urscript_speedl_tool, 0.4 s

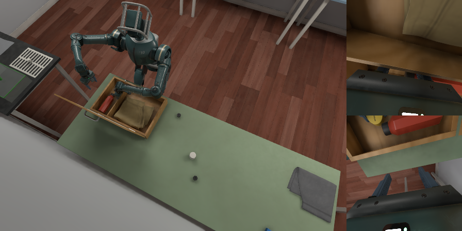R -688 1256 843, -1 100 0, -44 -1 -90, 74. L -503 1410 822, -28 95 14, -43 1 -90, 56. Base. Camera 2235, -1 91 40, 100 1 0

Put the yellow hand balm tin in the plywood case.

speedl(in_tool([0.000, 0.000, 0.000, 0.00, 0.00, 0.00]), a=5) # right
rq_move(85) # right
speedl(in_tool([-0.001, 0.000, -0.004, 0.00, 0.00, 0.00]), a=5) # left
rq_move(89) # left
set_base([0.000, 0.000, 0.000])
